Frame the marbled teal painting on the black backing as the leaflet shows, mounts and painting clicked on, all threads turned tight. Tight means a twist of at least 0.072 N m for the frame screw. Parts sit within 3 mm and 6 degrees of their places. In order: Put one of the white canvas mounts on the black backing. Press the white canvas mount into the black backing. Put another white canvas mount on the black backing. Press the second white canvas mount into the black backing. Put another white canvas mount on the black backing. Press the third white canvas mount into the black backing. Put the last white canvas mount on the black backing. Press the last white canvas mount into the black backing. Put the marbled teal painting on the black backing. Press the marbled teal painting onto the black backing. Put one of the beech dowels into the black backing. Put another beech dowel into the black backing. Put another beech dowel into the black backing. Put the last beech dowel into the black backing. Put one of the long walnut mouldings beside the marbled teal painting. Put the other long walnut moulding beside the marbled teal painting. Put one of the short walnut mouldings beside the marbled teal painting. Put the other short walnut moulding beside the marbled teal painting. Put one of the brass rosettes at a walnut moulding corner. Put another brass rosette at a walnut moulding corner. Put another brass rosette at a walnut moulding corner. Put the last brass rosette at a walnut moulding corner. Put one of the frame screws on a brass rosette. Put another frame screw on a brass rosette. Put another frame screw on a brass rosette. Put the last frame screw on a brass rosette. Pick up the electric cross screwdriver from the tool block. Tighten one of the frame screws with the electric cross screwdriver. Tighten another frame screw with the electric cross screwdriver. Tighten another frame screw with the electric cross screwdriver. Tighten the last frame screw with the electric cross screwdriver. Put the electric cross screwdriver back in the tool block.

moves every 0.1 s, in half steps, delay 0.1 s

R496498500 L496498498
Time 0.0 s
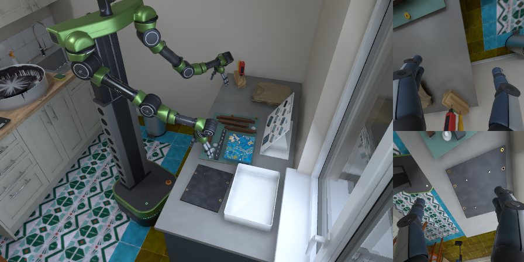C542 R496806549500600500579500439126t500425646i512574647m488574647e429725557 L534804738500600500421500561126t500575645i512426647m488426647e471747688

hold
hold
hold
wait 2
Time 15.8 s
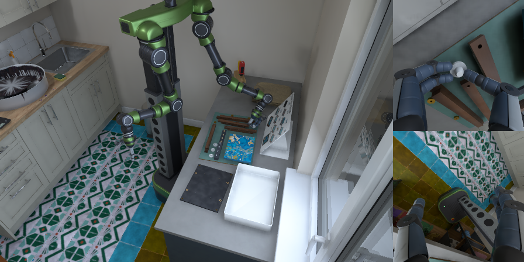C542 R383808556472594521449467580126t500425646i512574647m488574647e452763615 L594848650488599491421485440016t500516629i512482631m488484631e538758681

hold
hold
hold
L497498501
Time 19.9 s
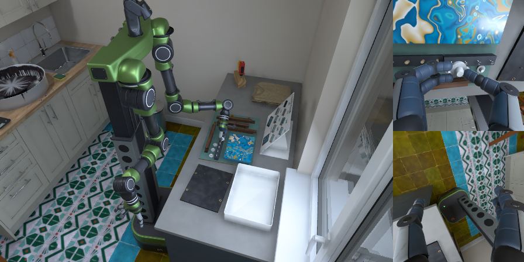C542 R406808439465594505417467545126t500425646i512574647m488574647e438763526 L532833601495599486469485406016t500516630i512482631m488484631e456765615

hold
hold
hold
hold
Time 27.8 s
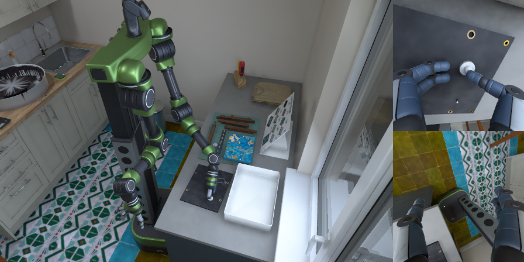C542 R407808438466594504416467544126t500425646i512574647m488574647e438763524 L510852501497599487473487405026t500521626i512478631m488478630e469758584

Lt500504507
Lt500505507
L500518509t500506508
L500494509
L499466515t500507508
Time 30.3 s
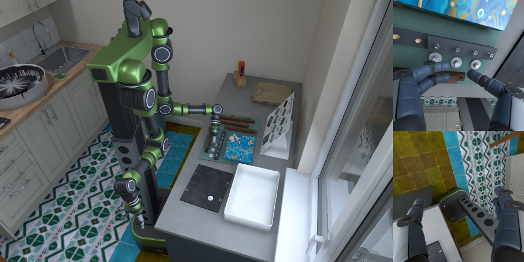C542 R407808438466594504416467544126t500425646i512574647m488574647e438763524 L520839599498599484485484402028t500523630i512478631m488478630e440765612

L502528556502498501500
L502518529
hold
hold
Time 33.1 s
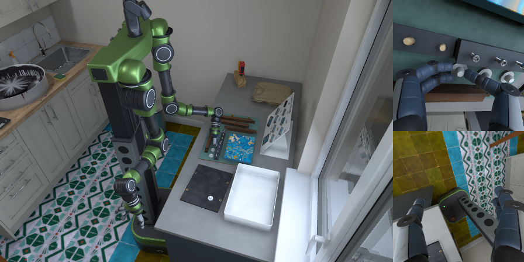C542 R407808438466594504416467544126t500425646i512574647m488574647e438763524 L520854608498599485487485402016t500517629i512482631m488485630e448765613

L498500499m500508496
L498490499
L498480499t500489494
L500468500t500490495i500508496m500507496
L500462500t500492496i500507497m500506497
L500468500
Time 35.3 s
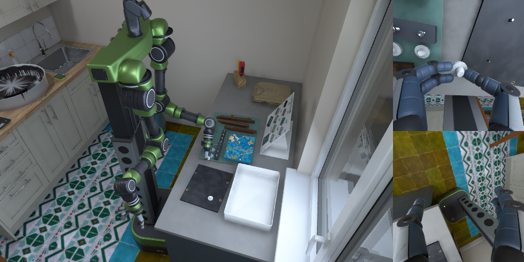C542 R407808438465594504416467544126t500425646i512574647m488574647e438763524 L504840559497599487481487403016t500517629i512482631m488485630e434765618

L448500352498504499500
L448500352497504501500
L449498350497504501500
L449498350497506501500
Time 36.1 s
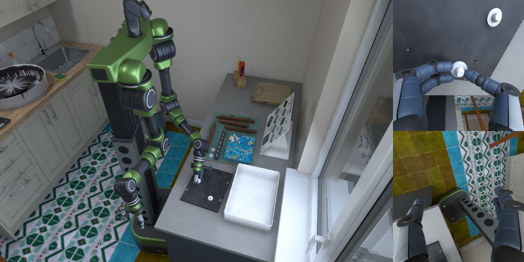C542 R407808438465594504416467544126t500425646i512574647m488574647e438763524 L489841514496599487476486404016t500517629i512482631m488485630e449765608

L476518438
L487512467498502499500
hold
L499500497t500493497i500507496m500506496
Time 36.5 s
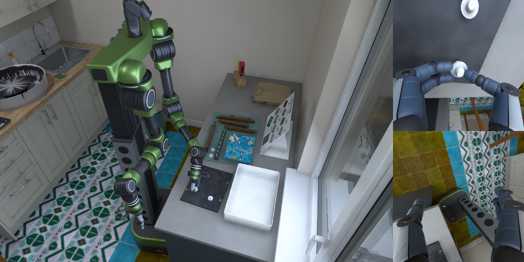C542 R407808438466594504416467544126t500425646i512574647m488574647e438763524 L486843506496599487475486404016t500517629i512482631m488485630e452765602

hold
hold
L498514504i500507497
L496530503497500501500
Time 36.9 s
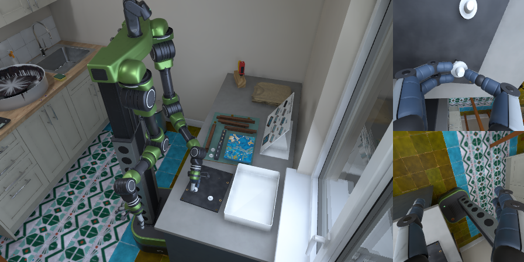C542 R407808438466594504416467544126t500425646i512574647m488574647e438763524 L486844506496599486475486404016t500517630i512483630m488485630e452765602

L496542503
L498544504
L498536504
L499528502
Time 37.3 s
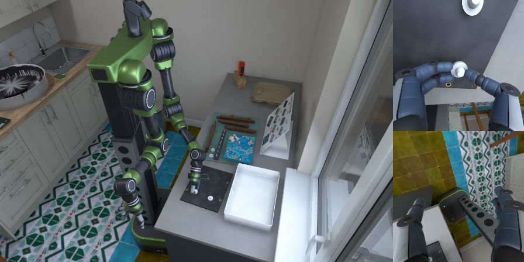C542 R407808438466594504416467544126t500425646i512574647m488574647e438763524 L485850506496599485475485404016t500517630i512483630m488485630e453764600

L499520502
L499516502
hold
hold
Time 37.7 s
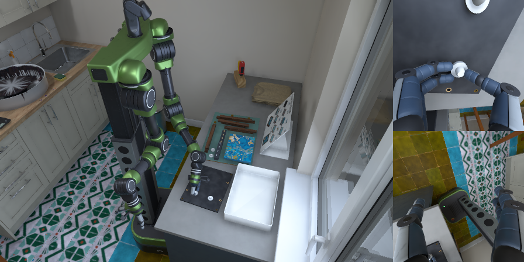C542 R407808438466594504416467544126t500425646i512574647m488574647e438763524 L485853506496599485475485404016t500517630i512483630m488485630e454764599

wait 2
Lt500494498i500505498m500505498
Lt500498499i500502499m500502499
Lt500501500i500499500m500499500
Lt500503500i500498500m500498500
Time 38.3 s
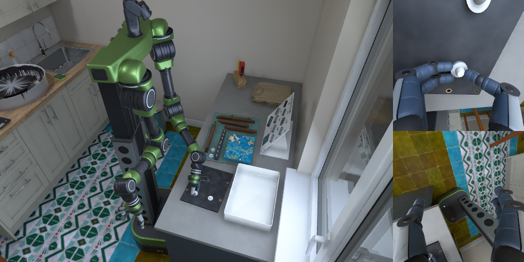C542 R407808438466594504416467544126t500425646i512574647m488574647e438763524 L485854506496599485475485405016t500517630i512482631m488485630e454764599

Lt500504500i500496500m500496500
Lt500505500i500495500m500495500
Li500497500m500495500
Li500499500m500496500
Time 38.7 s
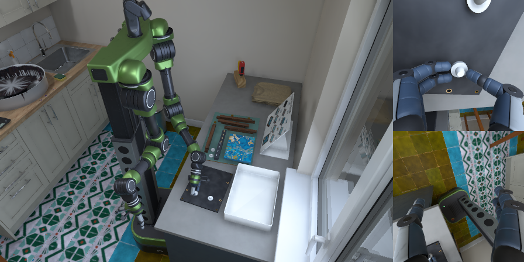C542 R407808438466594504416467544126t500425646i512574647m488574647e438763524 L485854506496599485475485404025t500522630i512478631m488481630e454764599

hold
L499488502
L500476504
L502472510
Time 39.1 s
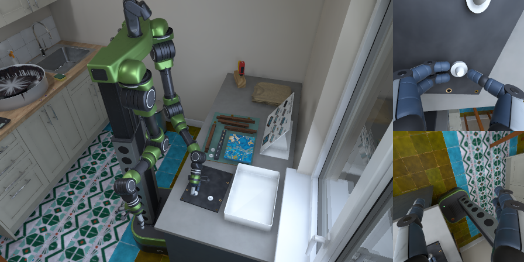C542 R407808438466594504416467544126t500425646i512574647m488574647e438763524 L486853506496599485475485405028t500523630i512478631m488478630e454764599

L503474517
L507482523
L509490528
L506502525
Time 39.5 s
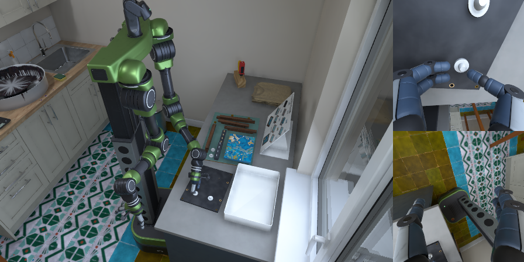C542 R407808438466594504416467544126t500425646i512574647m488574647e438763524 L487849509496599485475485405028t500523630i512478631m488478630e452765603

L505510518
L502518510
L502524505
L499526502
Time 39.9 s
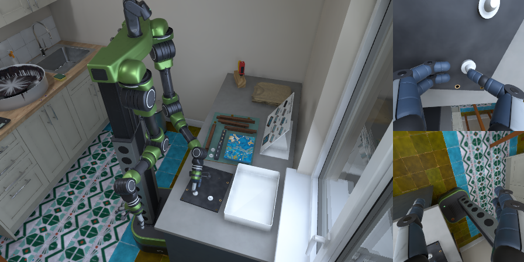C542 R407808438466594504416467544126t500425646i512574647m488574647e438763524 L487851511496599485475484405027t500523629i512478631m488478630e452765603

L498530504
L500530504
Lt500502503
hold
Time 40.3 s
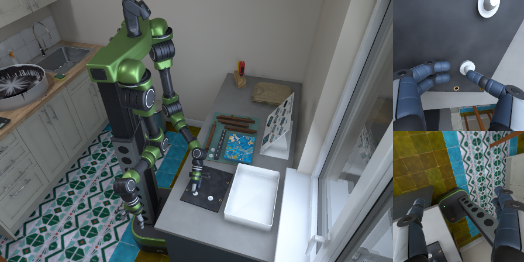C542 R407808438466594504416468544126t500425646i512574647m488574647e438763524 L487852510496598483474483405026t500521626i512478631m488478630e453765602

Lt500503506
Lt500504506
Lt500504507
L500520509t500505507
L501496512t500505508
L505474522
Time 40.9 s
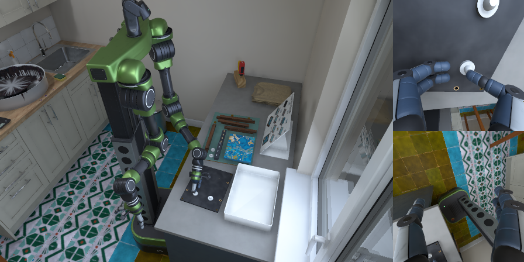C542 R407808438466594504416467544126t500425646i512574647m488574647e438763524 L487851510496598483474482405027t500522628i512478631m488478630e452765603

L517468554t500505507
L530468591
L539476624t500498497
L542484641t500497495
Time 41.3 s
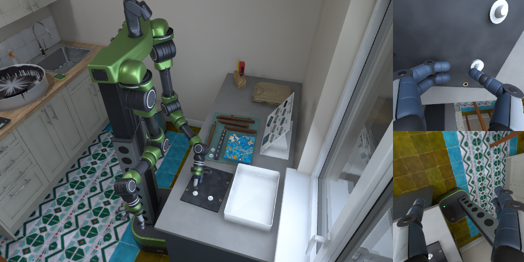C542 R408808437465594504416467544126t500425646i512574647m488574647e438763524 L491847521496599485475484405031t500526634i512478631m488478630e448766611

L545490645t500497495
L545494645
L547494644t500499499
L547494644
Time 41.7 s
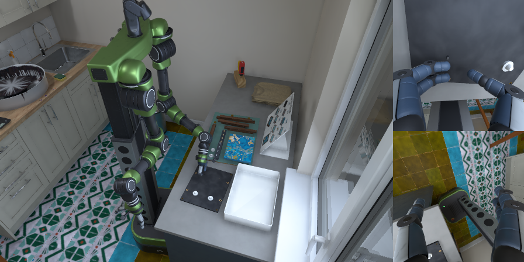C542 R407808438466594504416467544126t500425646i512574647m488574647e438763524 L498846544496599484475484405028t500523629i512478631m488478630e440765617

L547490644
L546488646
L544488647
L544488647
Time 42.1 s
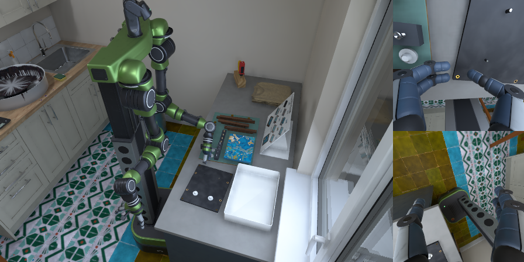C542 R407808438466594504416467544126t500425646i512574647m488574647e438763524 L506844566496599484475484405028t500523629i512478631m488478630e435765616

L545492645
L545496640
L539502624
L534508602
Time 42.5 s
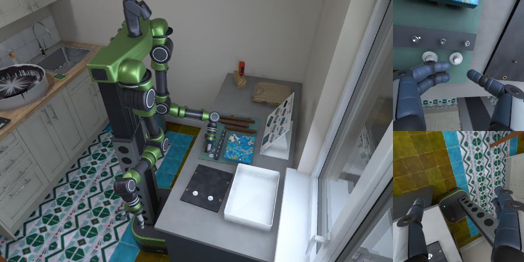C542 R407808438466594504416467544126t500425646i512574647m488574647e438763524 L513843588496599484475483405028t500523629i512478631m488478630e438765613

L523508568
hold
hold
hold
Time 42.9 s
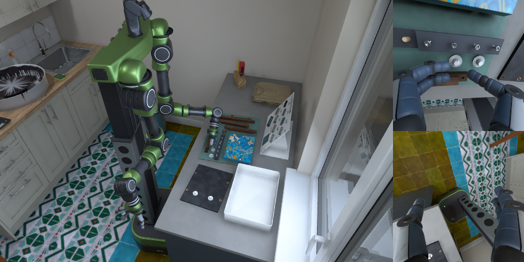C542 R408808438466594504416467544126t500425646i512574647m488574647e438763524 L516844596496599485475484405028t500523629i512478631m488478630e441765612

hold
hold
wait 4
L501514498498502499500
L501530498
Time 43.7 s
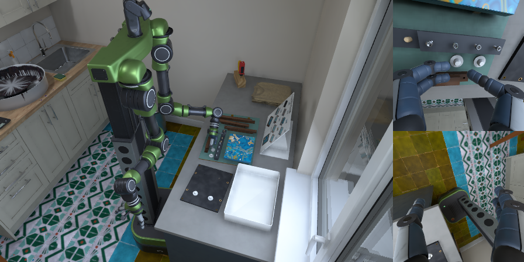C542 R407808438466594504416467544126t500425646i512574647m488574647e438763524 L516844596496599485475485405028t500523629i512478631m488478630e441765612

L501542498
L501546498
L500542500
L498534499
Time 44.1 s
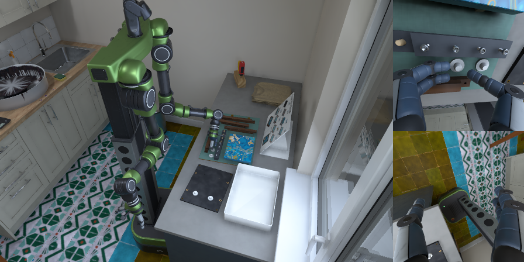C542 R407808438466594504416467544126t500425646i512574647m488574647e438763524 L516851596496599484474484405028t500523629i512478631m488478630e445765612

hold
L498510499
hold
hold
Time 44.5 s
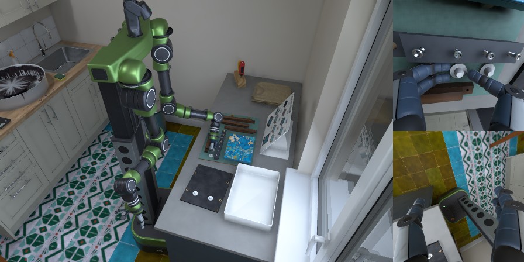C542 R407808438466594504416467544126t500425646i512574647m488574647e438763524 L516854596496599485474484405028t500523629i512478630m488478630e446765613

hold
Lt500495500i500505500m500504500
hold
Lt500495500m500504500
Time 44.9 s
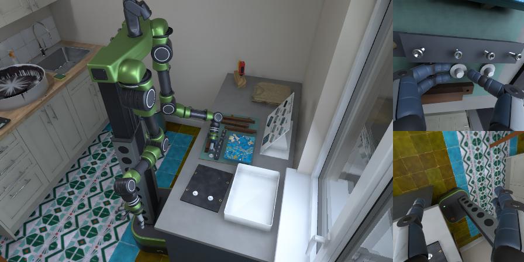C542 R407808438466594504416467544126t500425646i512574647m488574647e438763524 L516854596496599485474484405022t500520629i512481630m488481630e446765613

Lt500495500i500504501m500504501
Lt500495500i500504501m500504501
Lt500495500i500500501m500499500
Lt500498499i500502499m500502499
